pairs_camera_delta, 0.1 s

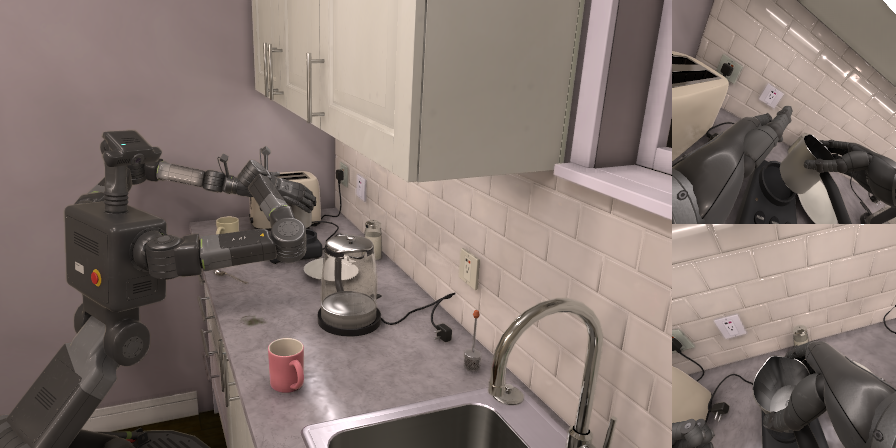R -127 -79 2014, 13 41 90, 98 6 -17, 80, tips 14 0 124, 21 95 126, 4 95 125, -13 93 122, -28 93 108. L -217 -99 2066, 68 49 -54, -72 32 -62, 0, tips 64 -95 80, 23 -80 105, 5 -84 111, -13 -78 105, -32 -68 91. Base. Camera 800, 0 -94 -33

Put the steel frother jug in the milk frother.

R: position x=+5 y=+11 z=+23 rotation rx=+0.2 ry=+1.3 rz=+0.2 grip=-15 thumb thumb_x=+1 thumb_y=+38 thumb_z=-4 index index_x=-1 index_y=-19 index_z=+1 middle middle_x=+0 middle_y=-12 middle_z=+0 ring ring_x=+1 ring_y=-8 ring_z=+0 | L: position x=-1 y=+0 z=+0 thumb thumb_x=+0 thumb_y=+0 thumb_z=+0 index index_x=+1 index_y=+0 index_z=+0 middle middle_x=+0 middle_y=+0 middle_z=+0 ring ring_x=+0 ring_y=+0 ring_z=+0 little little_x=+1 little_y=+0 little_z=+0 | base forward=+0 left=+0 turn_left=+0.0
